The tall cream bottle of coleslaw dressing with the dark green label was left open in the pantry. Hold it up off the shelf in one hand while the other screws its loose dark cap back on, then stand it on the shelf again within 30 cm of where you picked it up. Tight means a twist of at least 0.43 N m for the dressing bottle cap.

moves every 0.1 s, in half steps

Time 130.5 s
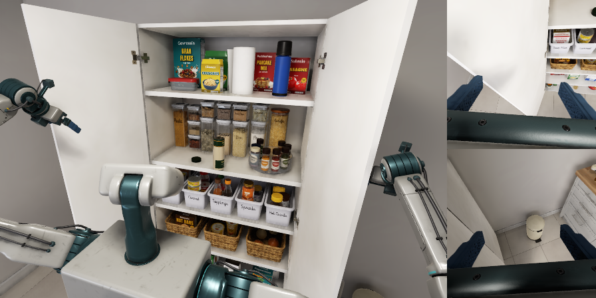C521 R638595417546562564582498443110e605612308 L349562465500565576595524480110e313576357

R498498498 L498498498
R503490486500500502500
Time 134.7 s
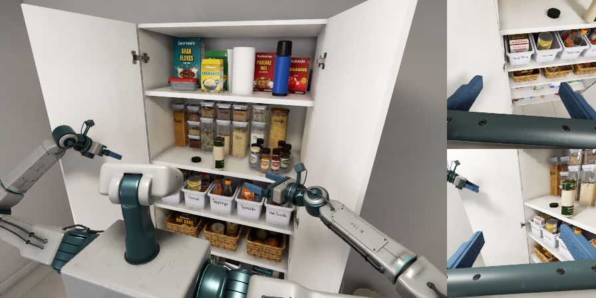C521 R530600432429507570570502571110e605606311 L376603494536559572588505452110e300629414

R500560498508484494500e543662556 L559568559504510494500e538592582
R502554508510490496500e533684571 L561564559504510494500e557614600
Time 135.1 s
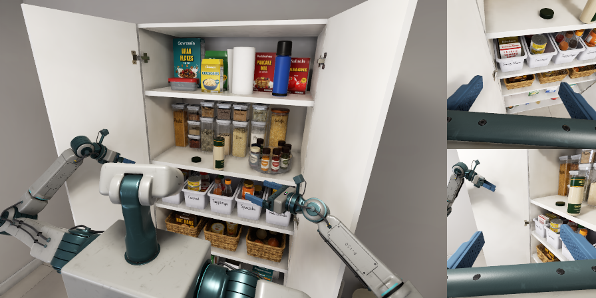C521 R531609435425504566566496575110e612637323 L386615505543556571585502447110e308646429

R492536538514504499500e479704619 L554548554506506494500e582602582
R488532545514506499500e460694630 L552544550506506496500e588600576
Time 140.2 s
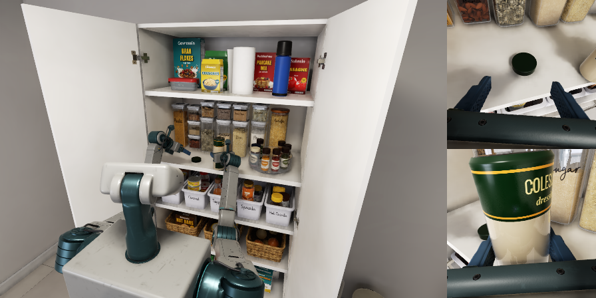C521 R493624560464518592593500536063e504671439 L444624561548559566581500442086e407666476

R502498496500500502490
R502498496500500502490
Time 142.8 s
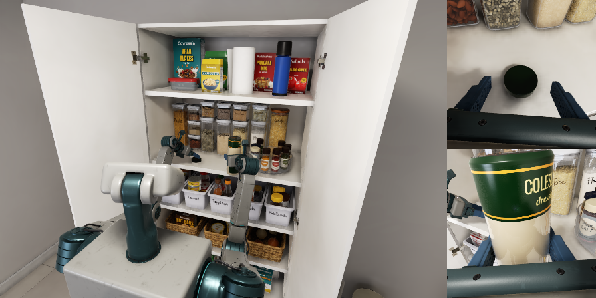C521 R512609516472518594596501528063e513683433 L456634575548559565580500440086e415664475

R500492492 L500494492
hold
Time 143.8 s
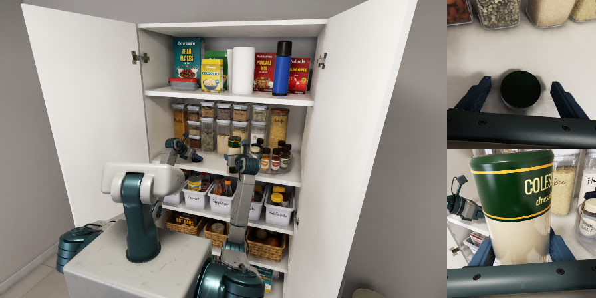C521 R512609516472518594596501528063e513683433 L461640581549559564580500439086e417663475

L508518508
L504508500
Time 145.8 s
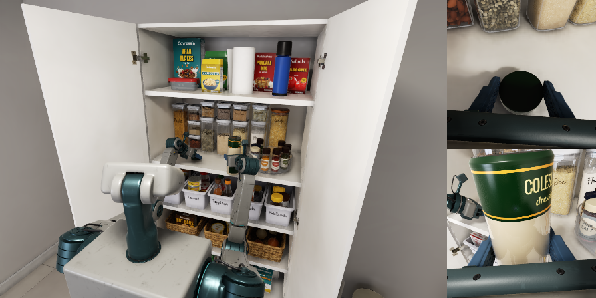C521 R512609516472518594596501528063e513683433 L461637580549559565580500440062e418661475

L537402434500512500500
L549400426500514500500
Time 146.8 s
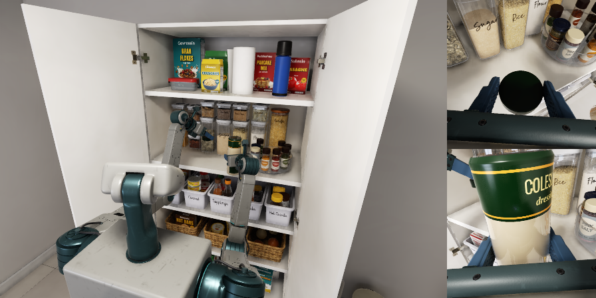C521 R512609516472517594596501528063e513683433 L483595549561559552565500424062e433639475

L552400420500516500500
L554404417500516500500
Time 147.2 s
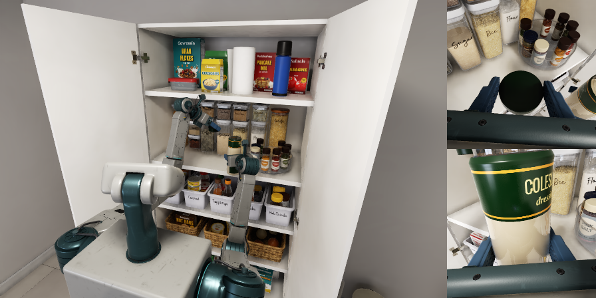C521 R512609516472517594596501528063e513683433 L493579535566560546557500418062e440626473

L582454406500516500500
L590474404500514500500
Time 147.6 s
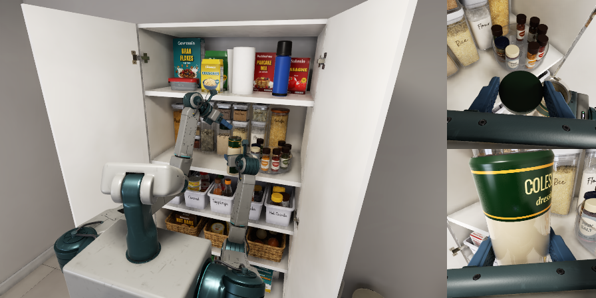C521 R512609516472517594596501528063e513683433 L508573519569560541550500414062e450623467

L567508431500508500500
L544516452500506500500
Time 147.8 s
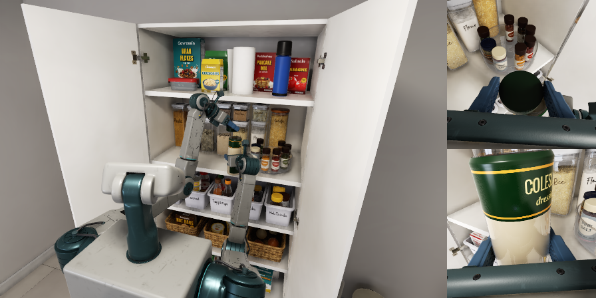C521 R513609516472517594596501528063e513683433 L515574513570560539548500412062e456624463

L519514473
hold
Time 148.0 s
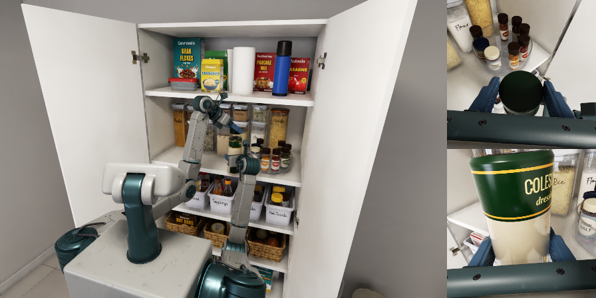C521 R513609515472517594596501528063e513683433 L518575510571560538547500412062e458626462

hold
R496494496
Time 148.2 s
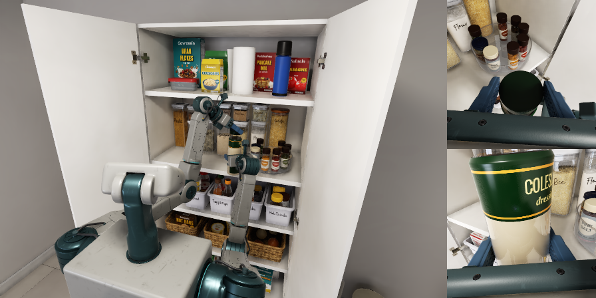C521 R513609516472517594596501528063e513683433 L518576510571560538547500412062e458626461

hold
hold
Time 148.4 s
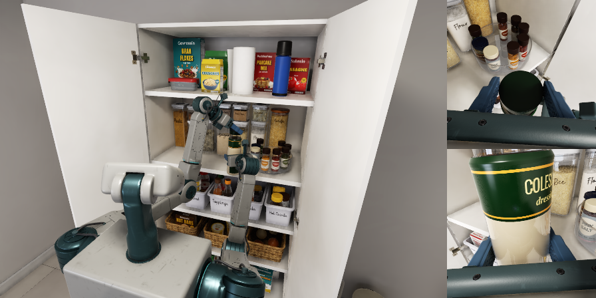C521 R512609516472518594596501528063e513683434 L518576510571560538547500412062e458626461

hold
hold
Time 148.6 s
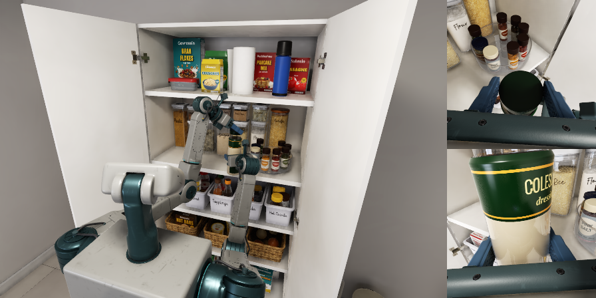C521 R513609515472517594596501528063e513683434 L518576510571560538547500412062e458626461

hold
L494498496
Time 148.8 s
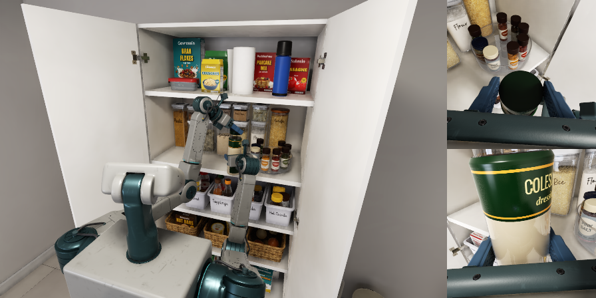C521 R513609515472517594596501528063e513683434 L518576510571560538547500412062e458626461

hold
hold
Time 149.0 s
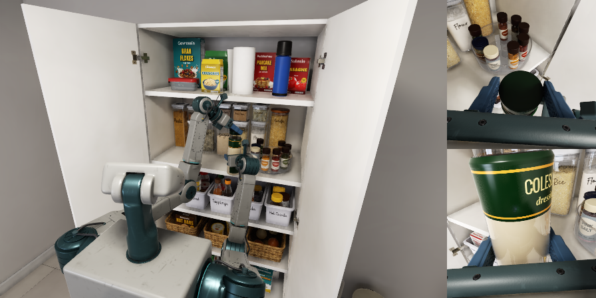C521 R512609516472517594596501528063e513683434 L517576510571560538547500412062e458626462

L498496496
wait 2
L496498494
L496502494
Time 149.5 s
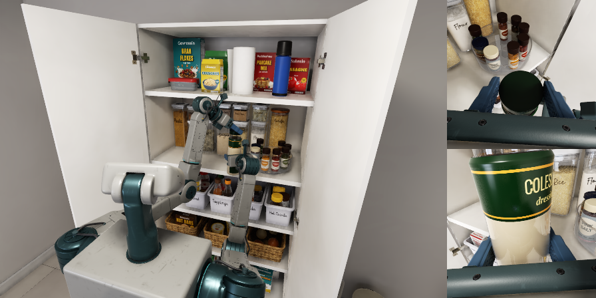C521 R513609516472517594596501528063e513683434 L517576510571560538547500412062e458626462

L496506494
L496508494
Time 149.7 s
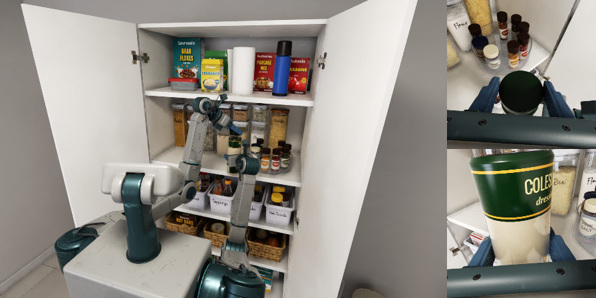C521 R512609516472517594596501528063e513683434 L517577510571560538547500412062e458627462

L496508494
L498508494
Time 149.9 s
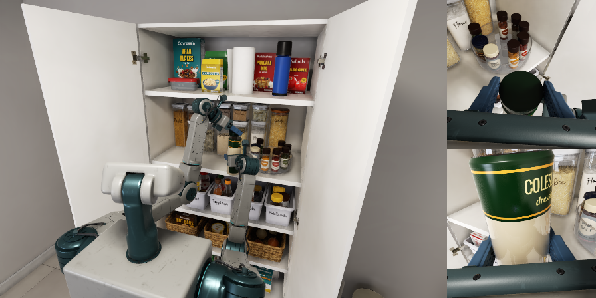C521 R512609516472517594596501528063e513683434 L517578510571560538547500412062e459628461

L498510496
L498510496
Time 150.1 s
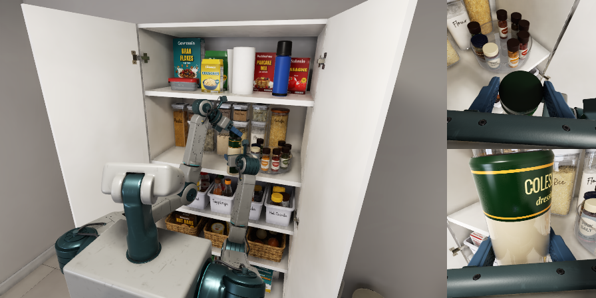C521 R513609516472517594596501528063e513683434 L517579510571560538547500412062e459629461

L496510496
L496508494
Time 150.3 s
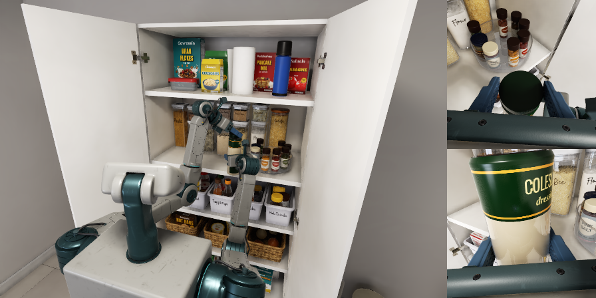C521 R513609516472517594596501528063e513683434 L517580510571560538547500412062e459630461

hold
L498502496
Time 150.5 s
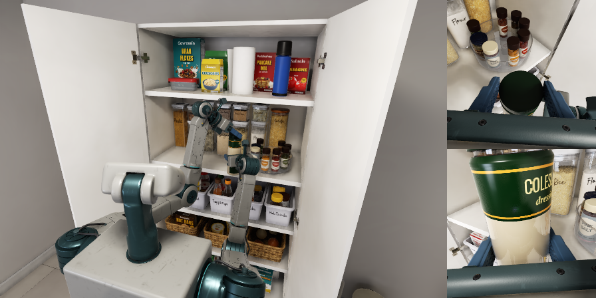C521 R513609516472517594596501528063e513683433 L517581510571560538547500412062e459631461

hold
hold
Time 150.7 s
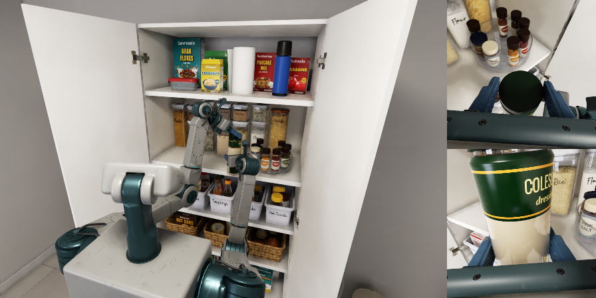C521 R513609516472517594596501528063e513683433 L517581510571560538547500412062e459631461

R494492494500486500500 L498500496500510500500
R490492494500470500500 L498500494500522500500
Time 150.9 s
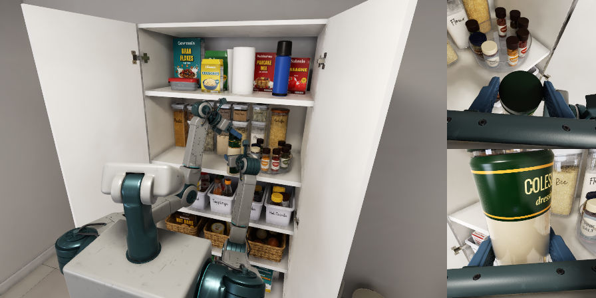C521 R512609515468517593595501532063e514683433 L517581510572560536544500410062e459631461

R488494491500452498500 L500500494498536500500
R485494489502438500500 L502502494498546502500
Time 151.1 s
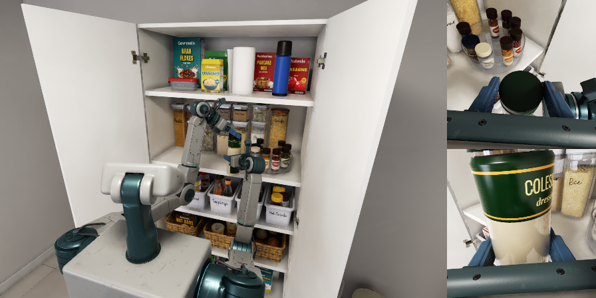C521 R511609515455518587589500546063e521682433 L517581510575560527534500406062e457631463

R485492485502428500500 L502500492498552502500
R485492483502426500500 L502500490498554500500
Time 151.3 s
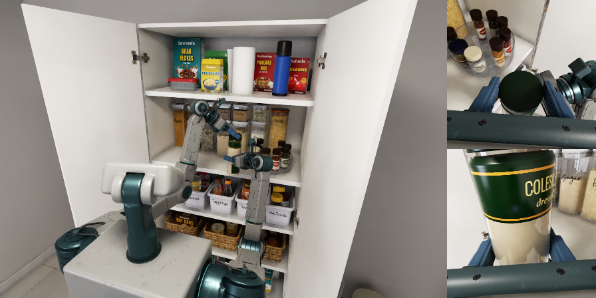C521 R510609515437518575577501564063e530680433 L517581509578560515519500402062e453629465

R487490479502426500500 L500498490498556500500
R487490477502426502500 L496498490498556500500
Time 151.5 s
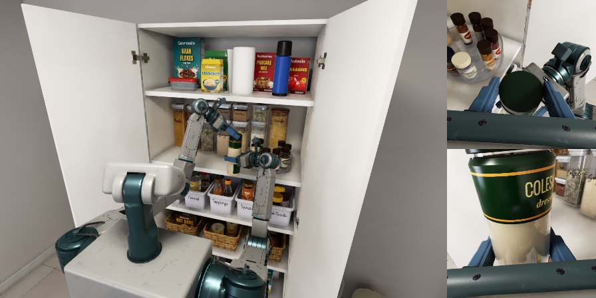C521 R509609513422518559560501580063e536677434 L518581509580560501502500400062e450626467

R487488477504426502500 L494498490498556500500
R489490476504426502500 L494498492498554500500
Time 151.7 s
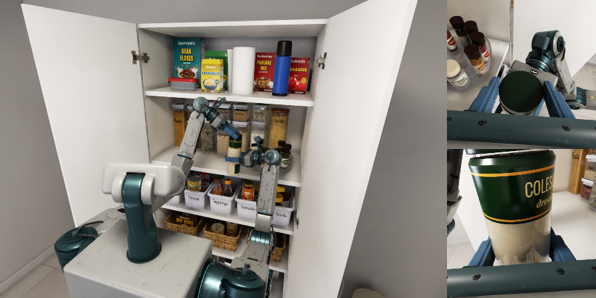C521 R508609512410517540541500591063e540672435 L518581508579560488485499401062e448622468

R493490476502426502500 L494498492498554500500
R497492476502428500500 L494500492500552500500
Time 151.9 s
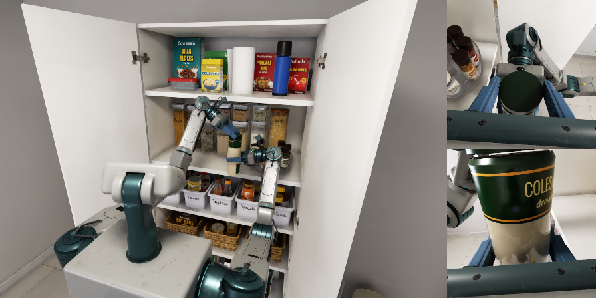C521 R508609510403517519520500598063e541665437 L518581508576560475469499405062e446616469

R497492478502436500500 L494500492500546498500
R497492480502450500500 L494500492500536500512
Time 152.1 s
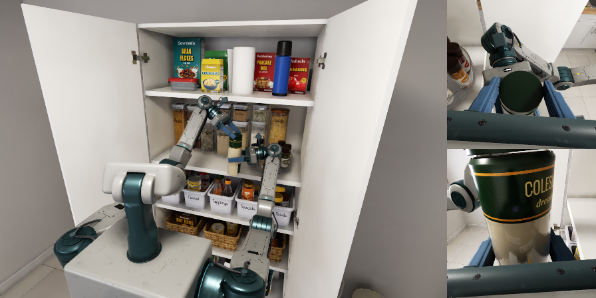C521 R508609509401517501501500600063e541658440 L518581508572559464456498410062e444610468

R497490484500470500500 L494498492500522500500
R497490488502486500500
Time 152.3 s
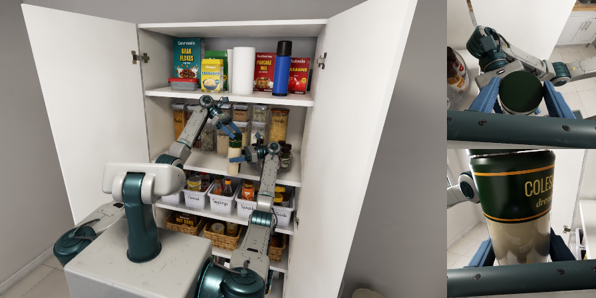C521 R508609508402517492492500600063e540653441 L517581508570559459451498413062e444604467

hold
R498494494 L496500494
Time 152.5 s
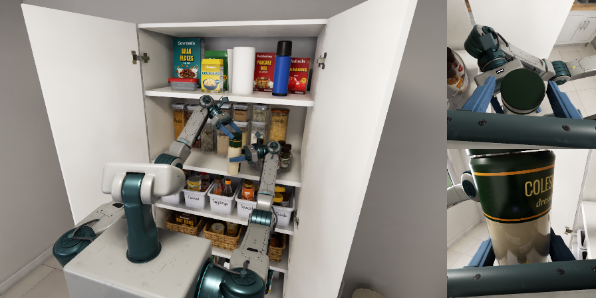C521 R508608508402517491491499600063e540652441 L517581508569559459450498413074e443603467

hold
R498498498498504500500 L496498496502498500500
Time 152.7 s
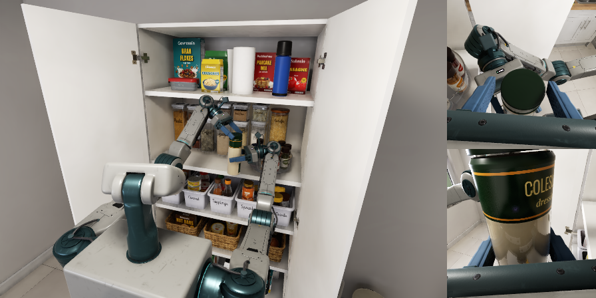C521 R508609508402517491491499600063e540652441 L517581508569559459450498413074e443603467

R496496502498520500500 L496498496502486500500
R496496508500542500500 L496498496502470502500
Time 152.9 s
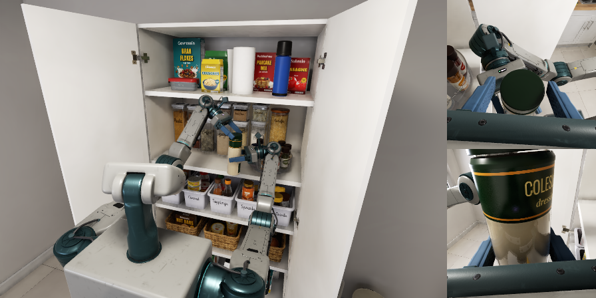C521 R508609509401517498498500600063e540653441 L517582508571560463454499411074e444605467

R499496514500570500500 L498498496502448500500
R503496516500592500500 L498496496502432500500
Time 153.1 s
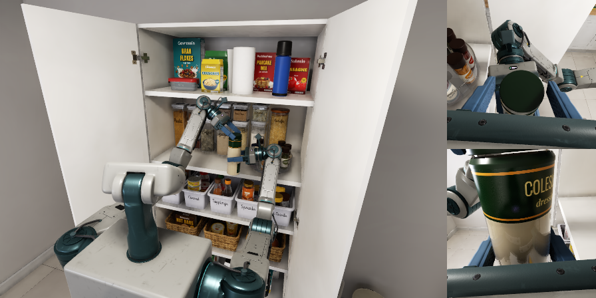C521 R507609511404518520520500598063e541660439 L517582509576560475470499405074e445613468

R507494516500604500500 L498496496500422498500
R511492516500608500500 L496496496500420500500
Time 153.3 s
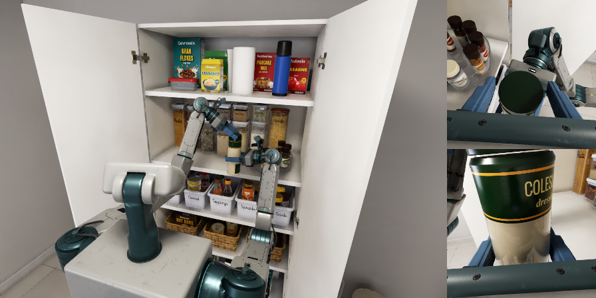C521 R508609513415518549550500587063e540670435 L518582509579560494493499400074e447622468

R513492513502610502500 L496496498502420500500
R517492513502608502500 L494496502502422500500
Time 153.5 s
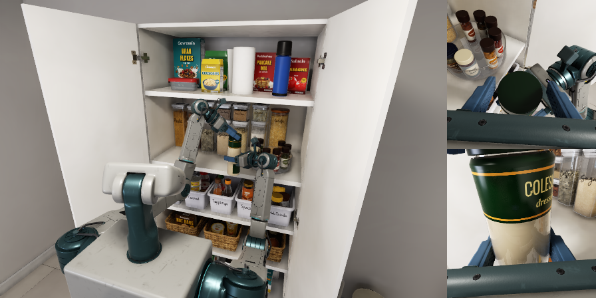C521 R510609514435518574575500566063e535677434 L518582509578561514517500402074e451627467

R516492509502594502500 L492496502502432498500
R514492503500574502500 L492496502500446498460
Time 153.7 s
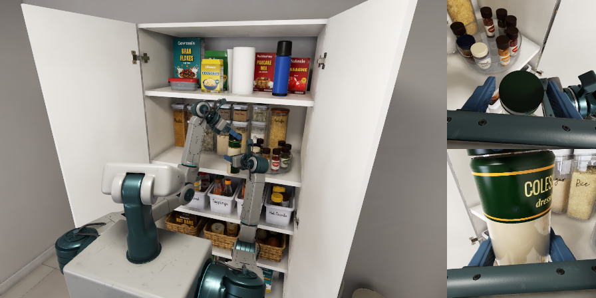C521 R511609515458517589590500543063e524682433 L517582509574560530537500407074e456631464

R508494500500548500500 L494496500500466500460
L498498498500484500460
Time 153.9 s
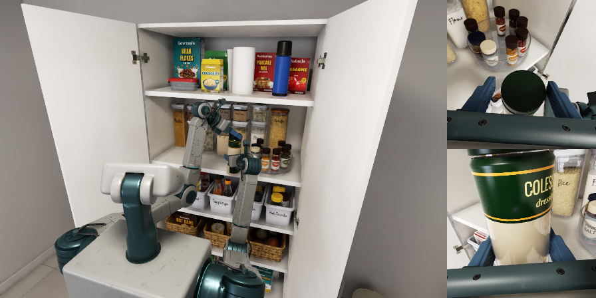C521 R512609515470517594595500530063e516683433 L517581510571560536546500411074e459632462

hold
hold
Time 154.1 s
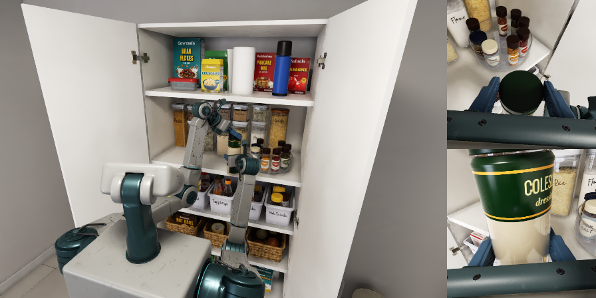C521 R512609515472517594596500529063e513683433 L517582510571560537547500412061e459632461

R500496498 L500498496500500500460
L498496496500500500490
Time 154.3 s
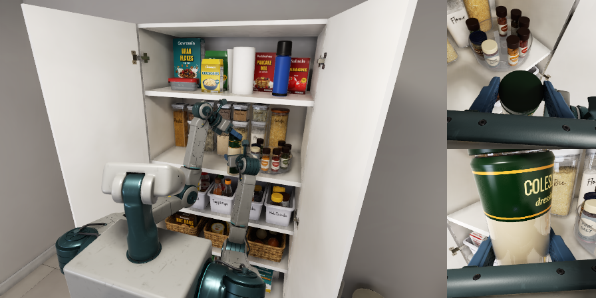C521 R513609516472517594596500529063e513683433 L517582510571560537547500412061e459632461

L496496494500500500490
L496496494500500500490
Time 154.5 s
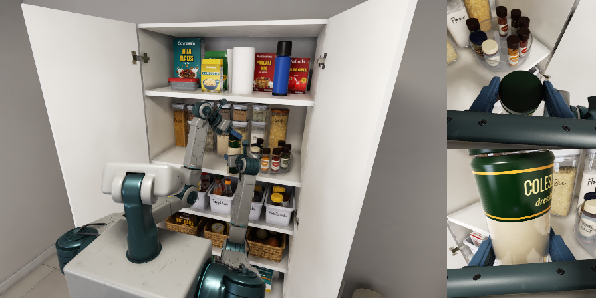C521 R513609516472517594596500529063e513683433 L517582510571560537547500412061e459632461

hold
hold
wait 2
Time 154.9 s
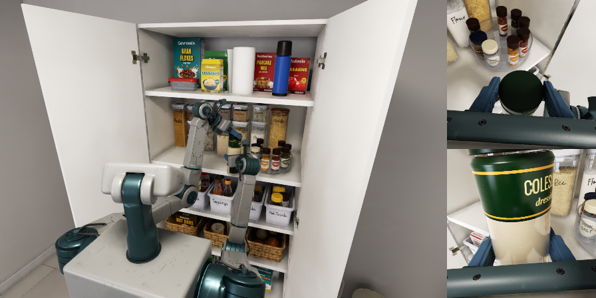C521 R512609516472517594596500529063e513683433 L517582510571560537547500412061e459632461

hold
hold
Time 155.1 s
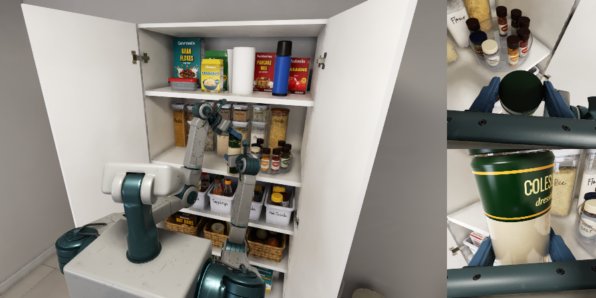C521 R513609516472517594596500529063e513683433 L517582510571560537547500412061e459632461

hold
R496494496
R494494498
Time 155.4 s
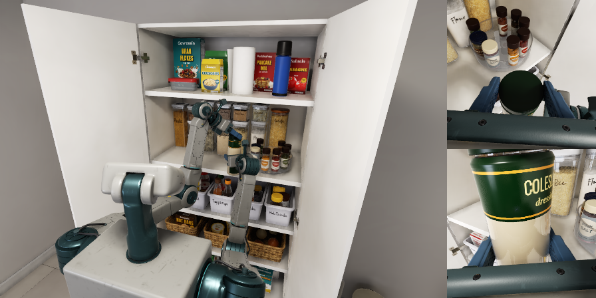C521 R512609516472517594596500529063e513683433 L517582510571560537547500412061e459632461

hold
L498496496500500500500
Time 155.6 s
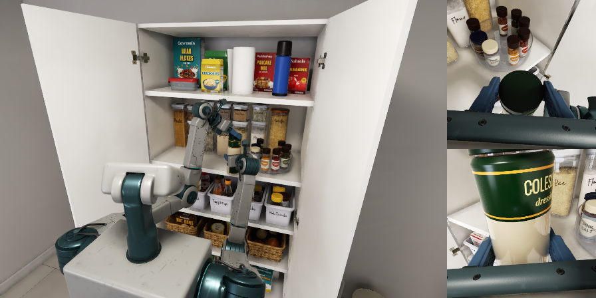C521 R512609516472517594596500529063e513683433 L517582510571560538547500412061e459632461

hold
hold
